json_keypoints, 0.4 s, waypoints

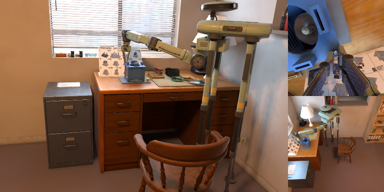R 900 -77 166, 0 0 -100, 93 38 0, 8. Base. Camera -252 1900 576, 41 -86 -31, -89 -45 5
{"arm": {"points": [899.6, -76.8, 286.3, 887.0, -82.1, 166.2, 912.6, -71.6, 166.3]}, "base": [0.0, 0.0, 0.000]}

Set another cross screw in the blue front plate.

{"arm": {"points": [893.3, -76.4, 286.2, 885.1, -71.3, 166.2, 902.2, -81.6, 166.2]}, "base": [-0.3, 0.1, 0.000]}
